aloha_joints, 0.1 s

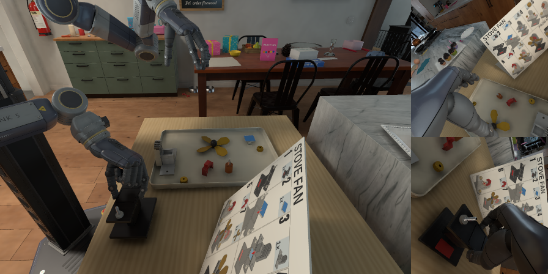R joints 19 51 -97 94 5 -83 45, 482 -27 106, 22 -42 -88, 88 47 0, 28, tips 16 17 125, 14 77 125, 6 44 66, -9 40 58, -21 40 53. L joints 62 63 -53 114 59 -93 24, 479 256 343, 6 -9 -99, -99 13 -8, 96, tips 15 12 123, 21 -106 124, 4 -106 125, -13 -107 122, -28 -104 102. Torso joints 663. Base. Camera 801 -249 497, -37 74 -56, 90 45 -1
[1.086, 1.092, -0.929, 1.990, 1.026, -1.619, 0.415, 1.00, 0.015, 0.012, 0.123, 0.021, -0.106, 0.124, 0.004, -0.106, 0.125, -0.013, -0.107, 0.122, -0.028, -0.104, 0.102, 0.326, 0.893, -1.685, 1.649, 0.095, -1.454, 0.787, 0.30, 0.016, 0.017, 0.125, 0.014, 0.077, 0.125, 0.006, 0.044, 0.066, -0.009, 0.040, 0.058, -0.021, 0.040, 0.053, 0.663, 0.000, 0.000, 0.000]

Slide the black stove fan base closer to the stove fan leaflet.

[1.086, 1.091, -0.930, 1.991, 1.026, -1.619, 0.415, 1.00, 0.015, 0.012, 0.123, 0.021, -0.106, 0.124, 0.004, -0.106, 0.125, -0.013, -0.107, 0.122, -0.028, -0.104, 0.102, 0.324, 0.895, -1.682, 1.652, 0.096, -1.459, 0.786, 0.14, 0.019, 0.060, 0.109, 0.020, 0.034, 0.109, 0.006, 0.044, 0.064, -0.010, 0.041, 0.056, -0.021, 0.040, 0.052, 0.663, 0.000, 0.000, 0.000]
